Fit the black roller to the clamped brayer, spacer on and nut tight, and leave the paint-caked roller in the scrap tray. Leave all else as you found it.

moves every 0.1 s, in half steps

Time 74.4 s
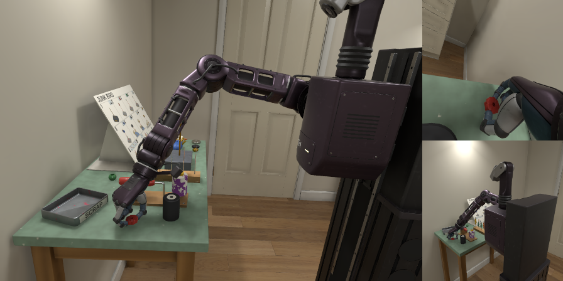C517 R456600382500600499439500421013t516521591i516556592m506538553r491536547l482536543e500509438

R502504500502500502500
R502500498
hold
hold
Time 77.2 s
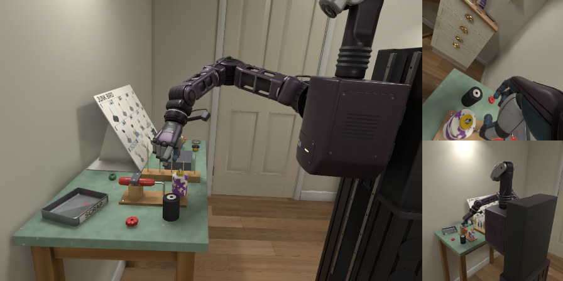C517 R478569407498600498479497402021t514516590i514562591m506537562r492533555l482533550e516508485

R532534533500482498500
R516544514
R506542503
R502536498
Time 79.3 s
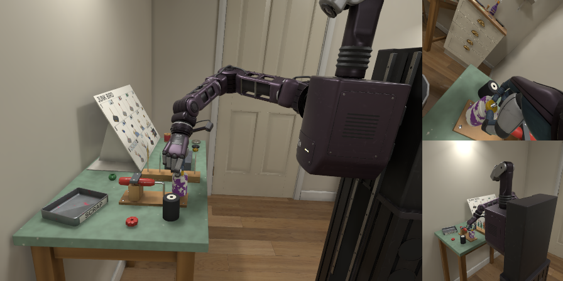C517 R482579412499600497486497401009t514523590i515553591m506537559r492533553l483533548e518515488

Ri501492497r500500498
Rm500500497r500500498l500500498
R502496498r500500498l500500498
R500488498
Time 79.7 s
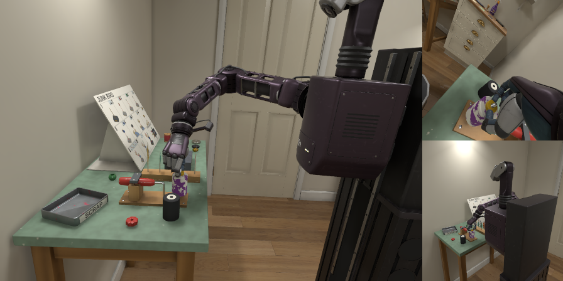C517 R482579412499600497486497401009t515523591i515553592m506537555r492533550l482533545e518515488

R500480498m500500498r500501498l500500498
R502476498
R502474498
R502472498500498500500m500501499r500501499l500501499
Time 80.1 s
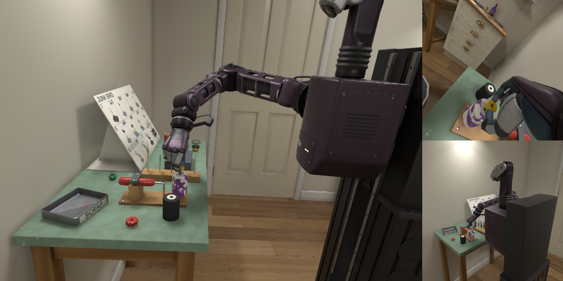C517 R482575412499600497486497401009t515523591i515553592m506537554r492534549l482533544e518513489

R505468487500496500500e500480496
R513466470500492500500
R524472441500488500500
R535490414500482500500r499501499l500501499
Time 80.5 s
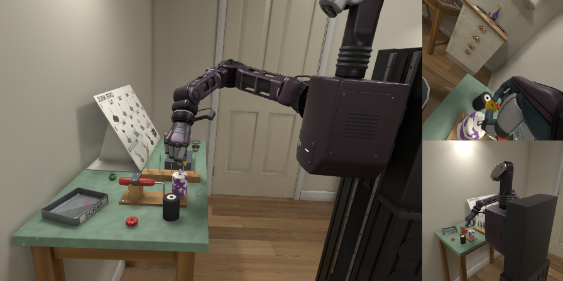C517 R485569405500600497492497400009t515523591i515553592m506538553r492535548l482534543e517510486

R541514397500478500500e452494433
R541538397500476500500e449506423
R538560405500474500500
R531580420500474500500
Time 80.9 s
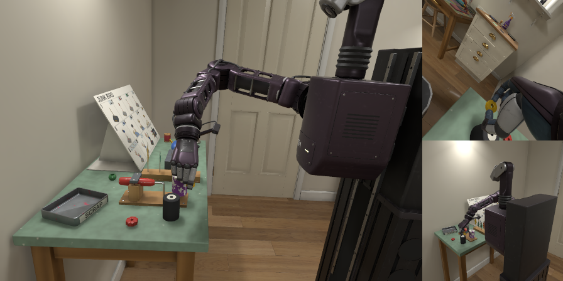C517 R492577387500600498508498400009t515523591i515553592m506538553r491536547l482535542e507511472

R525594439500476500500
R517600458498480500500e477572452
R511592475498484500500
R505570487500490502500
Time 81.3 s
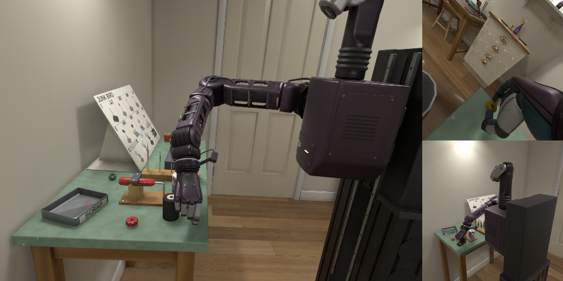C517 R495595379501600497521497402009t515523591i515553592m506538553r491536547l482535542e502524462

R504548496500494502500
R502532498
R502518500
R502508500
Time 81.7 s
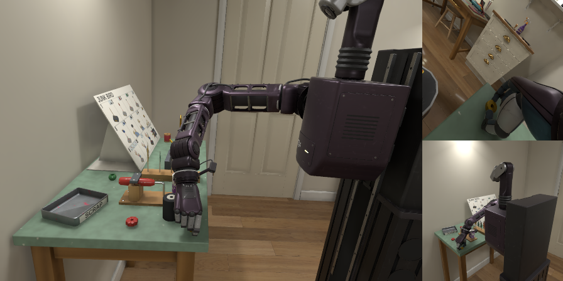C517 R495601379500600497523497403009t515523591i515553592m506538553r491536547l482535542e502530461

hold
R502500498
hold
Rt500505498i501494497
Rt500502499i501498499
